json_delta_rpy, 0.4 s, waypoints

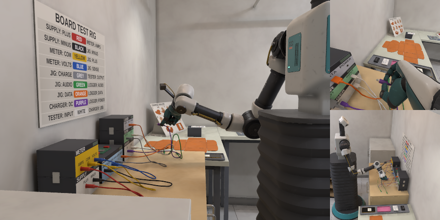R 488 -459 1015, 56 -6 -83, -11 -99 0, 0, tips 17 35 106, 19 56 108, 7 45 63, -10 43 56, -22 42 51. Base. Camera 438 842 1198, 2 -100 -8, -100 -2 -1

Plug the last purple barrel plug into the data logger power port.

{"arm": {"position": {"x": 79.5, "y": -23.5, "z": 0.4}, "rotation": {"roll": 5.9, "pitch": 5.1, "yaw": -0.1}, "thumb": {"thumb_x": 0.8, "thumb_y": 9.5, "thumb_z": -5.1}, "index": {"index_x": 1.6, "index_y": -9.5, "index_z": -5.5}, "middle": {"middle_x": 0.0, "middle_y": 0.0, "middle_z": -0.1}, "ring": {"ring_x": -0.2, "ring_y": -0.2, "ring_z": -0.4}, "little": {"little_x": 0.3, "little_y": 0.0, "little_z": -0.1}}, "base": {"forward": 0.0, "left": 0.2, "turn_left": 0.0}}
